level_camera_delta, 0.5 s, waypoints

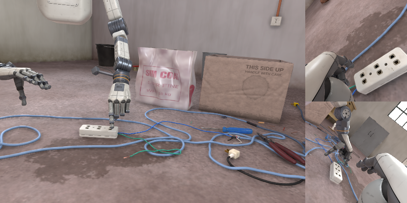R -407 208 749, 58 80 -15, 80 -60 -9, 96, tips 15 -12 123, 21 106 124, 4 106 125, -13 107 122, -28 104 102. L -120 281 728, 0 100 -8, -5 8 100, 69, tips 15 10 124, 15 -103 124, 6 -44 74, -10 -40 66, -22 -39 59. Camera 329, 2 26 96, 100 -7 0

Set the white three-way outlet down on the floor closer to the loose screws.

R500500500t500500500r500500500 L500524500498499500501t500501500i500499500m500500500r500500500l500500500
